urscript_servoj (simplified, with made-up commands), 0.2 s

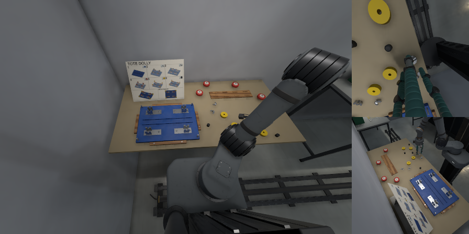R joints 37 20 18 140 -6 26 5, 316 -293 51, 0 1 -100, -93 -37 0, 53. Torso joints 731. Base. Camera 12 163 734, 56 -4 -83, -6 -100 0
servoj([0.6450, 0.3464, 0.3176, 2.4494, -0.1070, 0.4477, 0.0842])
rq_move(150)
set_torso([0.731])
set_base([0.000, 0.000, 0.0000])

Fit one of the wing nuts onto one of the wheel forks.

servoj([0.6383, 0.3489, 0.3162, 2.4534, -0.1141, 0.4360, 0.0973])
